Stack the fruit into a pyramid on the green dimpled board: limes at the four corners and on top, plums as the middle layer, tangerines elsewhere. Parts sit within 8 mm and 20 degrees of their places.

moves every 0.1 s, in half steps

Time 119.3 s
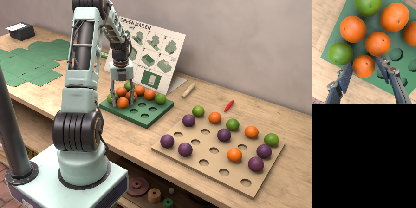C534 R465694545500600500598500518062e454568479

hold
hold
R500478500
R503456497
R514438488
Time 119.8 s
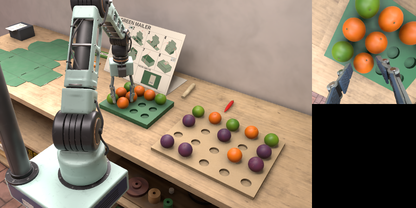C534 R465688544500600500598500518062e453565477

R530434476500504500500
R553446462500512500500
R571462446500520500505
R579482440500526500500
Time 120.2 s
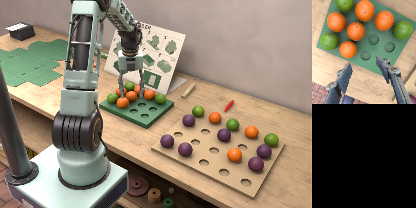C534 R478677535500600501600500506066e457557467

R583494438499530499500
R582500437497532500500
R584500437499534501500
R584500437500534500500
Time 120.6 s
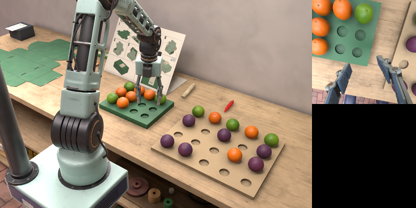C534 R496677521499600501598501482067e462554460

R584500437499532499500
R583500435499532499500e518496487
R584500437499532499500
R584500437500532500500
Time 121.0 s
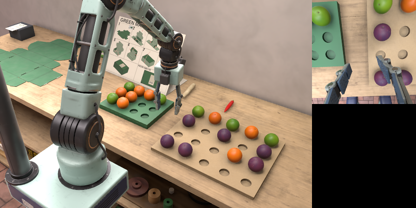C534 R515677507500600501591500458067e467553456

R583502435500532500500
R583502435499532499500
R584500437499532499500
R583500438500532500500
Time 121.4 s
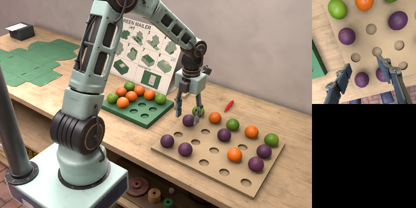C534 R533677493500600501578501437067e474554454

R584502437500534500500
R582504437499532499500
R584504437499532499500
R582508440499532499500
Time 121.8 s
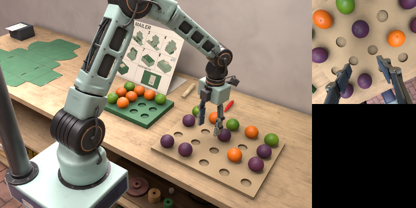C534 R551678478500600500560500420067e483557453

R583514438499532499500
R579520440500526500500
R572524444501522499500e550532503
R558526456500514497500
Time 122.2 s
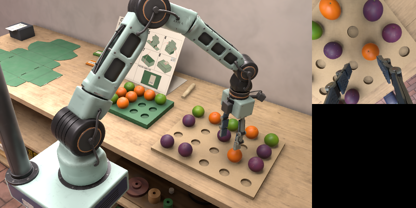C534 R568683466500600500543501410067e495563453

R540524469500508497500
R519512485
hold
hold
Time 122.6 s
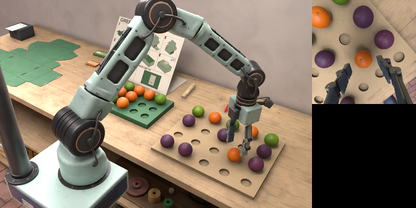C534 R572685463500600501541500409067e499566453

hold
R500500500
hold
R500508500
R501522501499500501500
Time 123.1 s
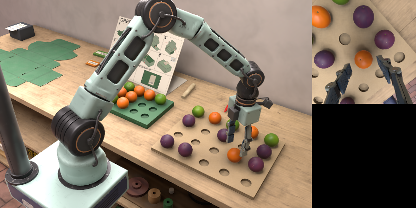C534 R572686463501600500542500409067e499567453

R500536503
R500544503
R499540501
R500532500
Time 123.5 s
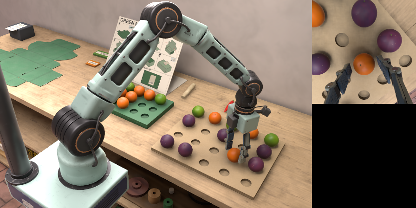C534 R572695463500600500542500409067e503571455

R500520500500500500493
R500510500
hold
hold
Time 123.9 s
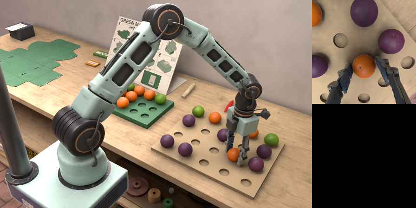C534 R572697463500600500542500409060e504572456

R500500500500500500488
hold
hold
hold
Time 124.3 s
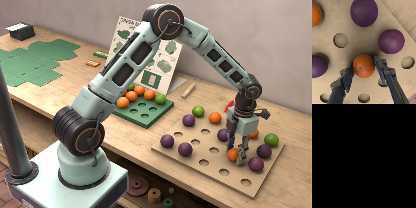C534 R572697463500600500542500409051e504572456

hold
hold
R500476500
R497450503
R485432513500498500500
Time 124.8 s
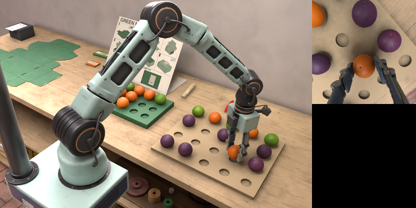C534 R572692464500600500542500409051e502570455

R470428529500494500500
R451442552500488500500
R434462570500482500500
R426484576499476501500
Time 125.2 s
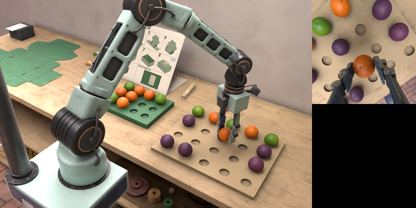C534 R562679474501600500549500413051e490561454

R423494579499474501500
R423498579501474501500
R423498579501474501500
R423498579501476501500
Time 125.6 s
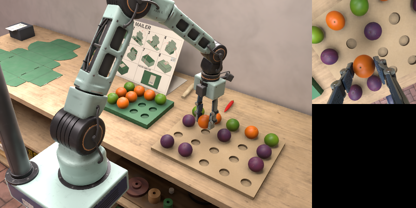C534 R545679491500600500566500425051e481558457

R423500579500476500500
R424500577500474500500e464502524
R424500577501474501500
R426500579501476501500
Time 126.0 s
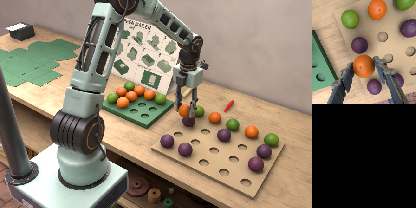C534 R527679509500600500579500439051e473558462

R427500577501476501500
R424502577501474501500
R424504577500474500500
R424508577500476500500
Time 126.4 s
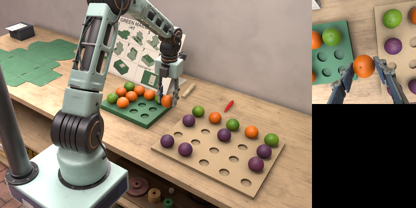C534 R511679526500600500590500456051e467560468

R431514570503480500500
R445514555503488500500
R460510542501494501500
R479506522
